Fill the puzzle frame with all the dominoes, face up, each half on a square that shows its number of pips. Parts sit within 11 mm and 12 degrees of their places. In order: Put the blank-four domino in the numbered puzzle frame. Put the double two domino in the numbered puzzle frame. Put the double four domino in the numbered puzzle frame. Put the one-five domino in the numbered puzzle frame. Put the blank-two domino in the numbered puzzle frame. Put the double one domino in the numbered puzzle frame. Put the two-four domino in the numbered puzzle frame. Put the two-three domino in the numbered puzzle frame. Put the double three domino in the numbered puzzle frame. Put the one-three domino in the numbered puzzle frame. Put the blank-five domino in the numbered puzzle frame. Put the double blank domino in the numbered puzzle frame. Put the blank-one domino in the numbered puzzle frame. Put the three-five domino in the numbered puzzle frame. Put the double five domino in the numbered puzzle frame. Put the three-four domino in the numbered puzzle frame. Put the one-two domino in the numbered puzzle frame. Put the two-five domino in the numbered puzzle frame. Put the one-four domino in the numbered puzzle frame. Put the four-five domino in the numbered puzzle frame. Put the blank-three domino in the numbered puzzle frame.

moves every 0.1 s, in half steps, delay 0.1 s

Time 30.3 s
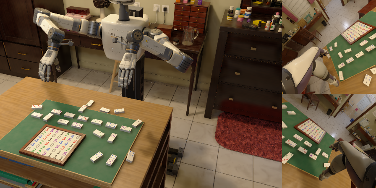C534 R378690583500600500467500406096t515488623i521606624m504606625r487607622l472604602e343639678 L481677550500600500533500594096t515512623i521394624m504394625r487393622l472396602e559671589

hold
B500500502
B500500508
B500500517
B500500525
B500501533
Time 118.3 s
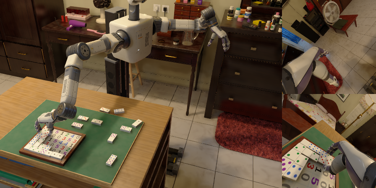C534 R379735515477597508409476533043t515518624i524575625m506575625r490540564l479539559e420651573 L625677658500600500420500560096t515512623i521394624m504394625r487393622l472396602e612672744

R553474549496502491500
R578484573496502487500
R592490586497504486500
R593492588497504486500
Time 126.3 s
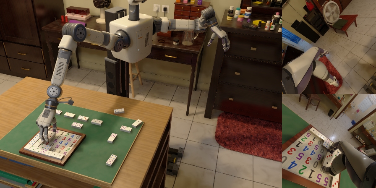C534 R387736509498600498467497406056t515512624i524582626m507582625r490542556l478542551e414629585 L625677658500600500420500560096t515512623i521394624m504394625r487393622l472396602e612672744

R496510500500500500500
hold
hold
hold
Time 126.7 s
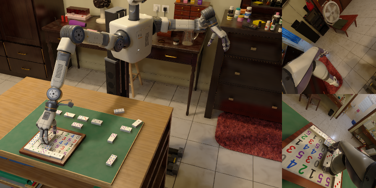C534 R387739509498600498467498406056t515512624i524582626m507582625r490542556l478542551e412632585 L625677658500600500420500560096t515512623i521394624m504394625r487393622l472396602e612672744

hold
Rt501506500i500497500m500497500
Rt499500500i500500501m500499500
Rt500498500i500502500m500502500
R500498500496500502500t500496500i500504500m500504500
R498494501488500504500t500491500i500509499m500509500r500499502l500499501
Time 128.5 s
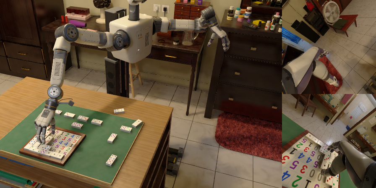C534 R387733503494599486467485407073t515502624i524591626m507591626r490540566l479539559e403633593 L625677658500600500420500560096t515512623i521394624m504394625r487393622l472396602e612672744

R623492515510500497500
R630494514510500497500
R629496517509502496500
R629498517507502496500
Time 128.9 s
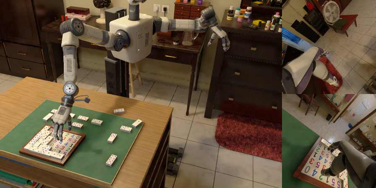C534 R410730506496600492466491406073t515503624i524591626m507591626r490540566l479539559e412625590 L626678658500600500420500560096t515512623i521394624m504394625r487393622l472396602e612672744

R629500517505500497500
R630504516505500497500
R630506516505500497500
R629506517504502496500
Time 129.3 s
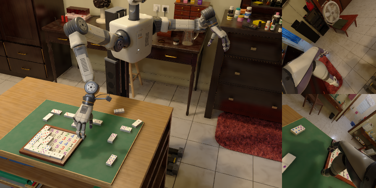C534 R437730510498600496465496406073t515503624i524591626m507591626r490540566l479539559e418624586 L625677658500600500420500560096t515512623i521394624m504394625r487393622l472396602e612672744

R614522515
R592542510
R563544507
R538530504
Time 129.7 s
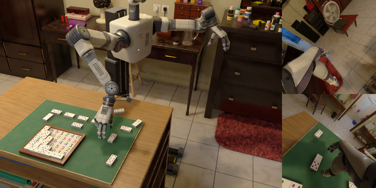C534 R461734513499600498464498407073t515503624i524591626m507591626r490540566l479539559e420634578 L626677658500600500420500560096t515512623i521394624m504394625r487393622l472396602e612672744

R519512502
R508502503500500500500
hold
hold
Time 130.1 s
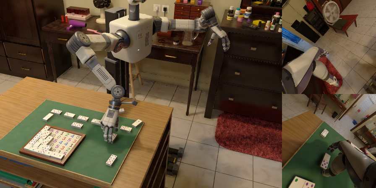C534 R466738513499600498464498407073t515503624i524591626m507591626r490540566l479539559e421640575 L625677658500600500420500561096t515512623i521394624m504394625r487393622l472396602e612672744

R497514499t500502500m500498500e504506496
R498524501t500504500i500497500m500495500
R498522501t500504500
R500512500t500504500m500495500
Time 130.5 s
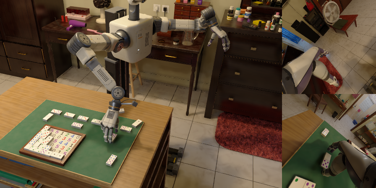C534 R466741514499600498464498407070t515504624i524590626m507589626r490540566l479539559e421641575 L625677658500600500420500560096t515512623i521394624m504394625r487393622l472396602e612672744

Rt500504500i500497500m500495500
Rt500504500m500495500
R500500500t500504500i500497500m500495500
R500498500t500499500i500497500m500499500
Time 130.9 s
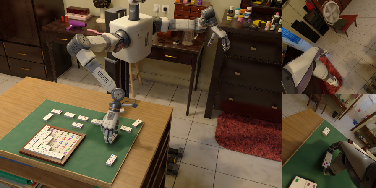C534 R466742514499600498464498407061t515509624i524586626m507583626r490540566l479539559e421643574 L625677658500600500420500560096t515512623i521394624m504394625r487393622l472396602e612672744

R500484500t500499500i500497500
R500468500i500496500
R500472500i500496500
Ri500496500
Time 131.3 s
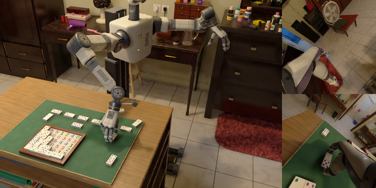C534 R466739513499600498464498407059t515508624i524582626m507582626r490540566l479539559e421640575 L625677658500600500420500560096t515512623i521394624m504394625r487393622l472396602e612672744

Ri500495500
Ri500494500
Ri500494500
Ri500493500
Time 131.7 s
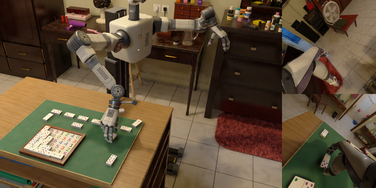C534 R466738514499600498464498407056t515508624i524576626m507582626r490540566l479539559e421639576 L625677658500600500420500560096t515512623i521394624m504394625r487393622l472396602e612672744

Ri500493500
Ri500493500
Ri500493500
Ri500493500
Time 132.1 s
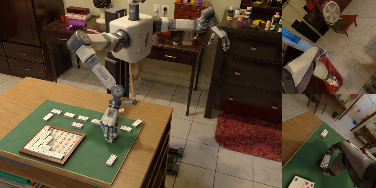C534 R466738514499600498464498407052t515508625i524567626m507582626r490540566l479539559e421639576 L625677658500600500420500560096t515512623i521394624m504394625r487393622l472396602e612672744

Ri500493500
Ri500493500
Ri500493500
R500496500i499492500
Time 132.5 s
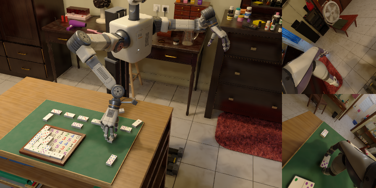C534 R466738514499600498464498407047t515508625i524559626m507582626r490540566l479539559e421639576 L625677658500600500420500560096t515512623i521394624m504394625r487393622l472396602e612672744

R486466498t500504500i499497499m500498500
R466436494498498501500t500510500i499496498m500495499r500500499l500500499
R427438492t500507500i500498500m500494500r500500501l501500500
R388468490496496502500t500507500m500495500
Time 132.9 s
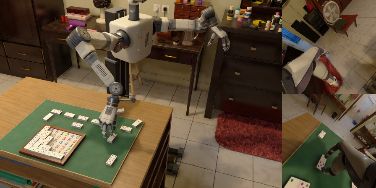C534 R463731513499600498464498407039t515512625i523552625m507580625r490540566l478539559e421632579 L625678658500600500420500561096t515512623i521394624m504394625r487393622l472396602e612672744

R364488487496494502500t500506500m500495500r500500501l500500501
R363496485t500507500m500495500
R363498485498496501500t500507500m500495500
R363500485496496502500t500506500m500495500
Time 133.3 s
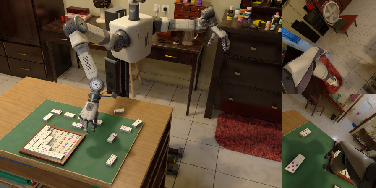C534 R438727511499600496467496406026t515521625i523550626m507573625r490540566l479539560e416623588 L625677658500600500420500561096t515512623i521394624m504394625r487393622l472396602e612672744

R364502487496494502500t500506500m500495500
R366506486498494501500t500506500m500495500
R385512488t499506500m500495500
R405516489501498502500t499506500m500494500
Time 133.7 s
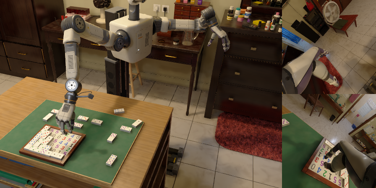C534 R410727508498600494471494404015t516528625i523550626m507566625r490540566l478539560e413622591 L625677658500600500420500560096t515512623i521394624m504394625r487393622l472396602e612672744

R438516493t500506500m500494500
R464514495498498501500t500506500m500494500
R486514498t500506500m500494500
R493512499t500506500m500494500
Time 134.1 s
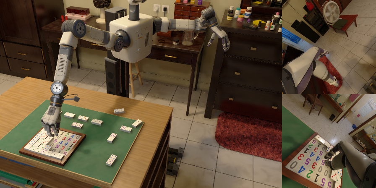C534 R395731506498600494473494404004t515536625i523550626m507559626r490540566l478539560e413626589 L626678658500600500420500560096t515512623i521394624m504394625r487393622l472396602e612672744

R497520499t500506500m500494500
R498526501t500504499i500499499m500498499
R498522501t501507497i500497498m499498498r500500498l500500499
R498510501t501506498i500498499r500500497l501500497
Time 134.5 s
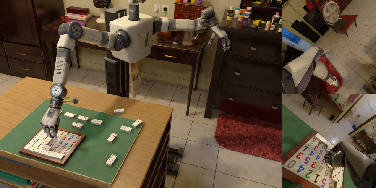C534 R394735506498600494473493404000t515541625i523550626m507552626r490540566l478539560e408630590 L626677658500600500420500560096t515512623i521394624m504394625r487393622l472396602e612672744

R498504501r500500497
Rm500499500r500500497l501500497
R500500500r500501498l500501498
Rr500501498
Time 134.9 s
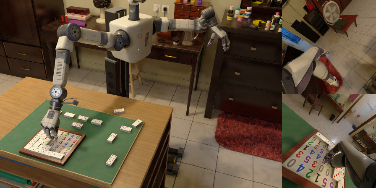C534 R394736506498600494473493404000t514541625i523548625m506552624r490540562l479539556e407631590 L625677658500600500420500560096t515512623i521394624m504394625r487393622l472396602e612672744

Rt501505499
Ri500501500
Rt501504498
Rt501504498r500500501l500500501
hold
Rt501505499
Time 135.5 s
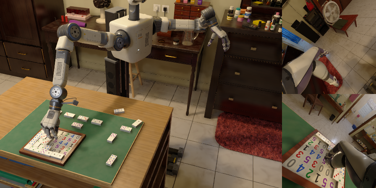C534 R394736506498600494473493404000t514540624i523548625m506552625r490541562l479540556e407631590 L625677658500600500420500560096t515512623i521394624m504394625r487393622l472396602e612672744

R500494500t501499500i502508502m500505501
R502484499t500481502i504525504m501518503r500500502l500500501
R513480500t500466501i503540502m500529502l500499503
R529480504501502502500t500466499i502535499m500529500r500500502
R566486508502504499500t501479498i498522497m500520498r500500502
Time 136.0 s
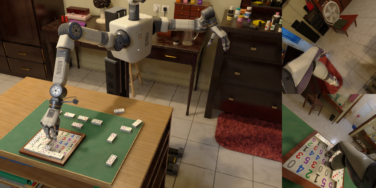C534 R394734506498600493473493404030t514524626i526568629m507569627r490541564l478540558e409629590 L625677658500600500420500560096t515512623i521394624m504394625r487393622l472396602e612672744

R605492510504506498500i497511496m500512498e518480500
R634494514505506497500i498504498e520486495
R639496516504506500500e517494489
R639498514504508498500
